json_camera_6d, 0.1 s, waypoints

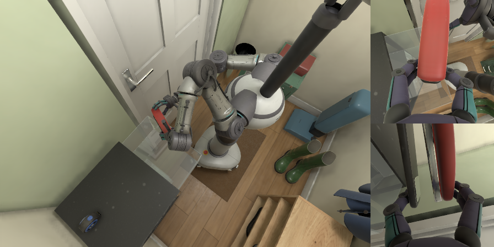R -125 -49 753, -74 60 -31, -7 -53 -85, 57, tips 0 -35 96, 8 34 96, -8 32 97. L -72 32 701, -31 -15 94, 85 -48 21, 22, tips 0 16 95, 8 -17 97, -8 -17 96. Camera 1708, 1 -38 -92
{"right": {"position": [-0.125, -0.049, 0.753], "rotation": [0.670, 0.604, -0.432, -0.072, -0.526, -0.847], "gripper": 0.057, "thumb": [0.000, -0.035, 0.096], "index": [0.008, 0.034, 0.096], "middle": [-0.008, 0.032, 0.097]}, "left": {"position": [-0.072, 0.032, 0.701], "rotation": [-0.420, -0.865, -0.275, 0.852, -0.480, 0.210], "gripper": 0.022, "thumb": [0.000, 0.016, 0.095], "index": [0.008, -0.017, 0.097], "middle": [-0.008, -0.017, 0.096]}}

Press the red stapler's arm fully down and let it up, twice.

{"right": {"position": [-0.125, -0.048, 0.755], "rotation": [0.669, 0.606, -0.430, -0.076, -0.520, -0.851], "gripper": 0.000, "thumb": [0.000, 0.005, 0.083], "index": [0.008, 0.001, 0.089], "middle": [-0.008, 0.001, 0.090]}, "left": {"position": [-0.073, 0.032, 0.700], "rotation": [-0.425, -0.862, -0.277, 0.848, -0.486, 0.211], "gripper": 0.007, "thumb": [0.000, -0.015, 0.074], "index": [0.008, 0.014, 0.078], "middle": [-0.008, 0.011, 0.081]}}
